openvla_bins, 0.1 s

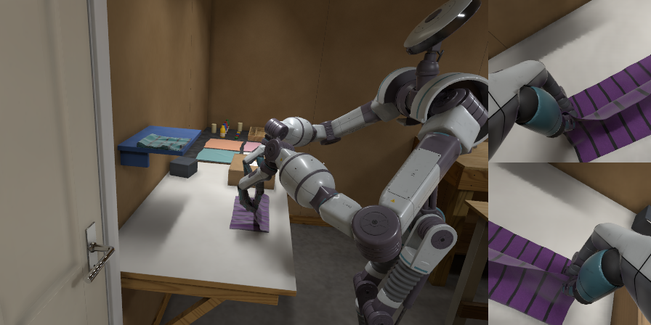R 53 85 1560, 11 98 18, -99 9 11, 0, tips 20 49 153, 30 60 154, 5 62 155. L 38 165 1323, 12 90 41, 99 -9 -10, 0, tips 18 -53 153, 28 -65 155, 4 -63 156. Base. Camera 1509, 7 -95 -32

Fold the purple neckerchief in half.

123 131 129 127 130 122 0 128 128 128 128 128 128 128 128 128 123 131 129 127 130 122 0 128 128 128 128 128 128 128 128 128 128 128 128
